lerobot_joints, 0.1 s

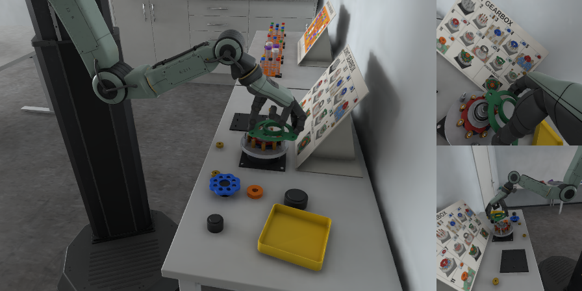R joints -64 11 105 4 -79 -5, 296 517 136, 0 0 -100, 35 94 0, 106, tips 20 -6 149, 31 118 151, 8 119 150, -13 51 67. Torso joints 730. Base. Camera 1046 167 603, -81 20 -54, 25 97 -2
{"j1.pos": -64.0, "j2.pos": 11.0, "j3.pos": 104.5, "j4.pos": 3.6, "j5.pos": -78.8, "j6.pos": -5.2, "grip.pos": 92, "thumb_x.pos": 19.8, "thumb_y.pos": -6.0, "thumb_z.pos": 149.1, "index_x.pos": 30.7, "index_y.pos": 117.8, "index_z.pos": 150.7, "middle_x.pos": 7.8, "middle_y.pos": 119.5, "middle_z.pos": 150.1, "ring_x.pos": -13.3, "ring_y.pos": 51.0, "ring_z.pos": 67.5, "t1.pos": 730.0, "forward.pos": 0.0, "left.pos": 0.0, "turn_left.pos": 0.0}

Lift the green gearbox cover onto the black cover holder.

{"j1.pos": -58.0, "j2.pos": 14.3, "j3.pos": 97.9, "j4.pos": 7.3, "j5.pos": -75.9, "j6.pos": -11.1, "grip.pos": 79, "thumb_x.pos": 19.7, "thumb_y.pos": 12.0, "thumb_z.pos": 152.0, "index_x.pos": 30.2, "index_y.pos": 109.9, "index_z.pos": 152.1, "middle_x.pos": 8.0, "middle_y.pos": 109.5, "middle_z.pos": 150.6, "ring_x.pos": -13.3, "ring_y.pos": 51.0, "ring_z.pos": 67.4, "t1.pos": 730.0, "forward.pos": -0.1, "left.pos": 0.0, "turn_left.pos": 0.0}
